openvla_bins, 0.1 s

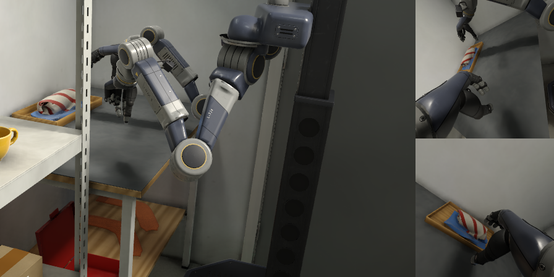R -378 -228 1688, -43 82 38, -87 -48 5, 87, tips 15 -5 125, 21 98 125, 4 98 125, -12 98 122, -27 97 106. L -237 -68 1365, -12 92 38, 42 40 -82, 28, tips 15 -25 125, 24 -69 125, 6 -68 125, -10 -40 66, -22 -39 59. Base. Camera 569, 10 -93 -34

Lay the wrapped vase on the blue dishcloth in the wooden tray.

done
